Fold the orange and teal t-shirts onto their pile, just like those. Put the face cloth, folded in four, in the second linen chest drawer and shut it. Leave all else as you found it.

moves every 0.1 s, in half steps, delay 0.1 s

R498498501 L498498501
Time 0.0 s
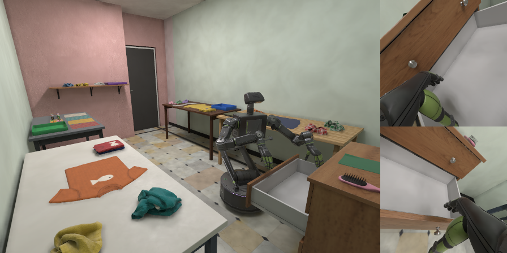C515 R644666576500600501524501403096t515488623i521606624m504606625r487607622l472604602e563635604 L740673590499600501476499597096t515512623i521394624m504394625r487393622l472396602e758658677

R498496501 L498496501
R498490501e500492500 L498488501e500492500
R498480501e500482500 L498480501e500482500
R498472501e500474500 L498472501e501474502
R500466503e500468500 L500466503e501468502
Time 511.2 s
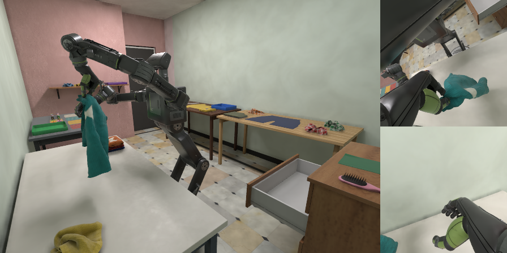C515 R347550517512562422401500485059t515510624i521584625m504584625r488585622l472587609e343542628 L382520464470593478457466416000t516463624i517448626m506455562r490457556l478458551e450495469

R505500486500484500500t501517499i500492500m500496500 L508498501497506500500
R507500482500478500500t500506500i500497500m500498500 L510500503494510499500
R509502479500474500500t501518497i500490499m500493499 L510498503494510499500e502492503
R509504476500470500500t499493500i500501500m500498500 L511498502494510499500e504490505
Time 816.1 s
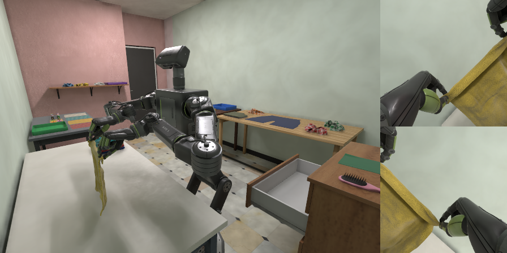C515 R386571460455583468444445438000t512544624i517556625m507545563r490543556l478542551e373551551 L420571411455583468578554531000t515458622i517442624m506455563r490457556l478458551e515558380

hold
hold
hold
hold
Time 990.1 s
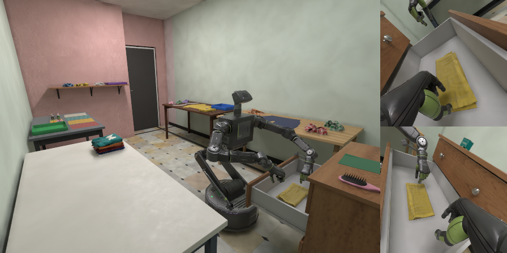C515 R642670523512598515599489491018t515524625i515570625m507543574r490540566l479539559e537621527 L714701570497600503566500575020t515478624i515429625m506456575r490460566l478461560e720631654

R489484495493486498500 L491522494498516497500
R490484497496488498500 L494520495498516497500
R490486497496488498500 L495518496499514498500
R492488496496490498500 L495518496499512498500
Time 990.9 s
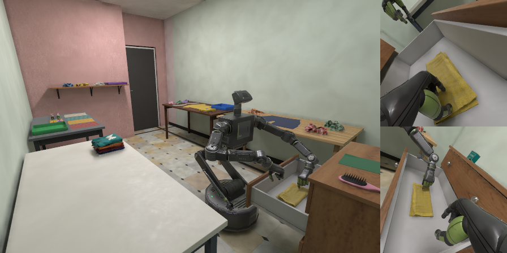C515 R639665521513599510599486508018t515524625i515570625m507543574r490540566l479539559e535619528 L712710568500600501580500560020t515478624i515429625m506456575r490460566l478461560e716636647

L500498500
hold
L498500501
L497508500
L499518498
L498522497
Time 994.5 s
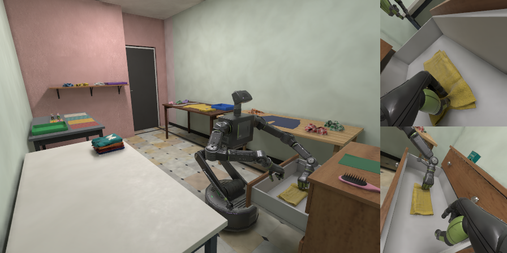C515 R639665521513599510599486509018t515524625i515570625m507543574r490540566l479539559e536619528 L711715566500600500580500560000t516465624i516447626m506456570r490460562l479461557e714639644

Li509539476m500500497r500500497l500500498
L501506504m500500497l500500498
Lm500500497r500499497l500500498
Li509539476m500500497l500499498
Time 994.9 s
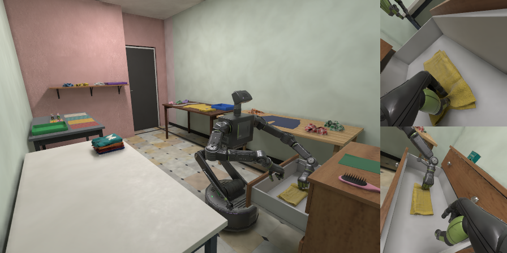C515 R639665521513599510599486509018t515524625i515570625m507543574r490540566l479539559e536619528 L711715566500600500580500560000t516465624i516447626m506456566r490460559l479461554e714639644

hold
Lt505461480m500499498r499499499l500499499
L502506506i509539476l500499499
Lr500498499
Li509540475l500499499
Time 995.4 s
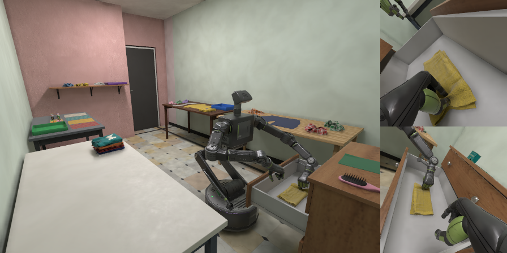C515 R639665521513599510599486509018t515524625i515570625m507543574r490540566l479539559e536620528 L711715566500600500580500560000t516465624i516447626m506455563r490458556l478459551e714639644

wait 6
L498496504
L494486502
L492476499t505460479
L489468495
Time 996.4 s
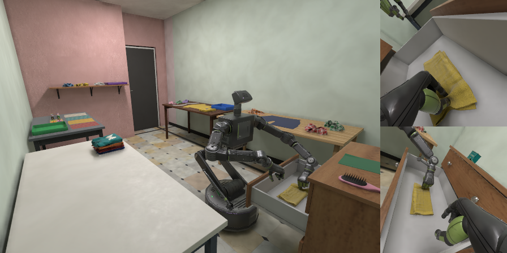C515 R639665521513599510599486509018t515524625i515570625m507543574r490540566l479539559e536620528 L711714566500600501580500560000t516465625i516448626m506455563r490457556l478458551e714638645

L488466494499500498500
L488466494
L488464494
L489466495
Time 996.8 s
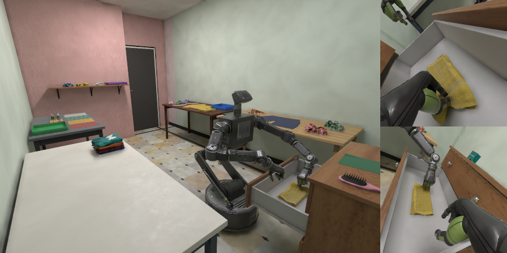C515 R639665521513599510599486509018t515524625i515570625m507543574r490540566l479539559e535619528 L708708565501600500580499560000t516465625i516448626m506455563r490457556l478458551e716635646

L489470495
L492476496
L496486498
L498494501
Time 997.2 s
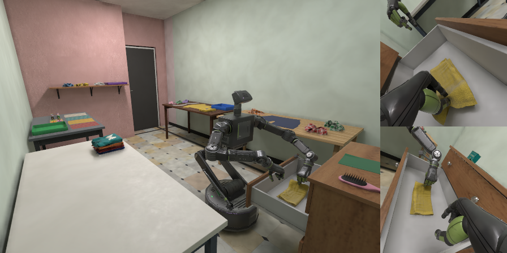C515 R639665521513599510599486509018t515524625i515570625m507543574r490540566l479539559e535619528 L706702564501600500580499560000t516465625i516448626m506455563r490457556l478458551e717633647

hold
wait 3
L500500503
hold
hold
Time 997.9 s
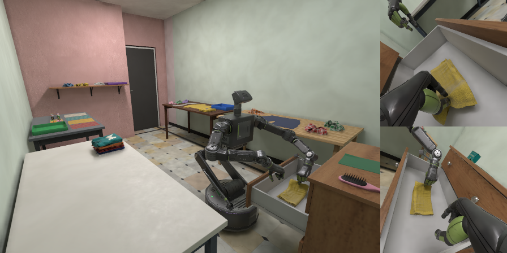C515 R639665521513599510599486509018t515524625i515570625m507543574r490540566l479539559e535619528 L706701564500600500580500560000t516465625i516448626m506455563r490457556l478458551e717633647

L500498500
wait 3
L500480500
L499464498
L500454497
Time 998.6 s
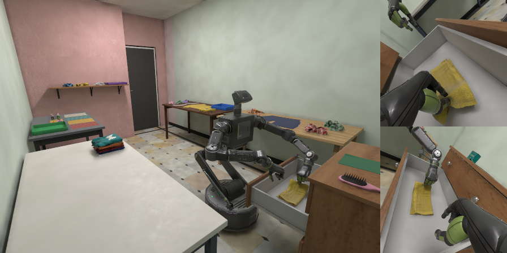C515 R639665521513599510599486509018t515524625i515570625m507543574r490540566l479539559e535619528 L706700564500600500580500560000t516465625i516448626m506455563r490457556l478458551e718632647

L500450497e510476500
L500446497e511470505
L499442498
L502440499
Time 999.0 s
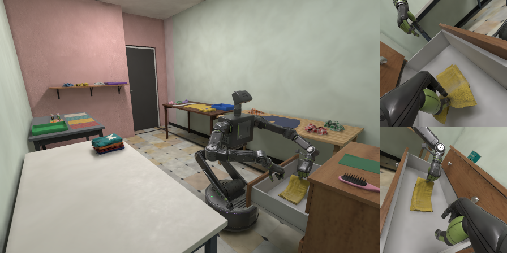C515 R639665521513599510599486509018t515524625i515570625m507543574r490540566l479539559e535620528 L706690563500600500580500560000t516465625i516448626m506455563r490457556l478458551e720627647

L502438499498500501500
L500438497
L500438500
L502438499
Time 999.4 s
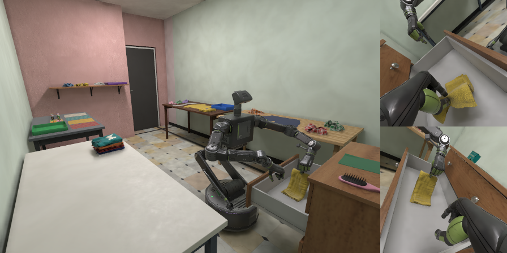C515 R639665521513599510599486509018t515524625i515570625m507543574r490540566l479539559e535620528 L707677562500600499580500560000t516465625i516448626m506455563r490457556l478458551e721622648

L503440500500498500500e506472498
L504444502e506470501
L505444504
L505448504
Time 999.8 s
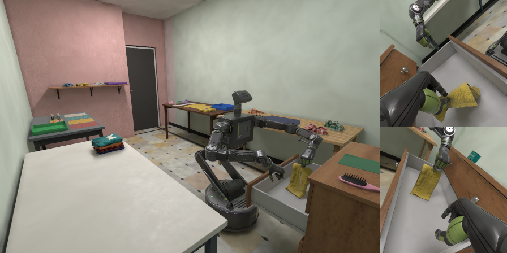C515 R639665521513599510599486509018t515524625i515570625m507543574r490540566l479539559e535620528 L707665562500600499579500561000t516465625i516448626m506455563r490457556l478458551e723617649

L506452505
L508458507
L508460507
L508466507
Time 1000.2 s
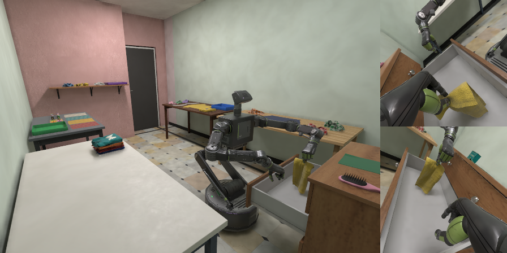C515 R639665521513599510599486509018t515524625i515570625m507543574r490540566l479539559e535619528 L709655563500600499579501561000t516465625i516448626m506455563r490457556l478458551e723613649

L506470505
L504482502
L501492502
hold
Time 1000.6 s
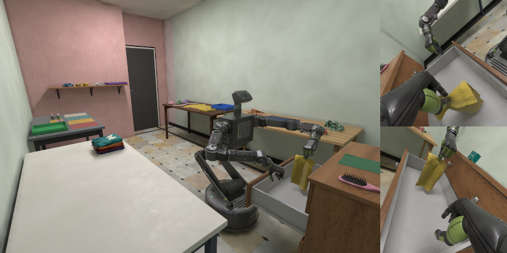C515 R639665521513599510599486509018t515524625i515570625m507543574r490540566l479539559e535619528 L710649563500600499579501561000t516465625i516448626m506455563r490457556l478458551e724610649

hold
hold
hold
hold
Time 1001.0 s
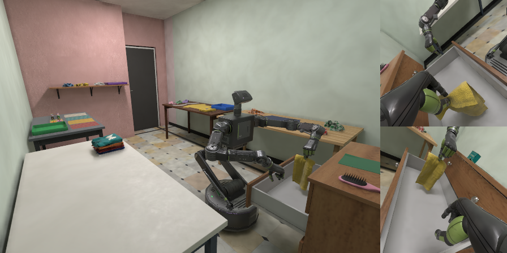C515 R639665521513599510599486509018t515524625i515570625m507543574r490540566l479539559e535619528 L710649563500600499579501561000t516465625i516448626m506455563r490457556l478458551e724610649

hold
hold
hold
hold
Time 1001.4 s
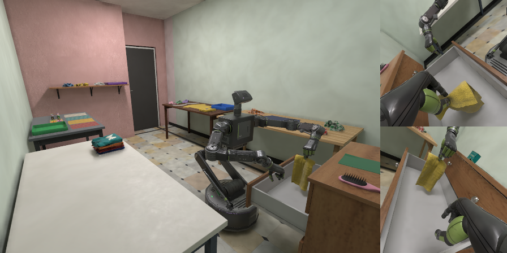C515 R639665521513599510599486509018t515524625i515570625m507543574r490540566l479539559e535619528 L710649563500600499579501561000t516465625i516448626m506455563r490457556l478458551e724610649

hold
hold
hold
hold
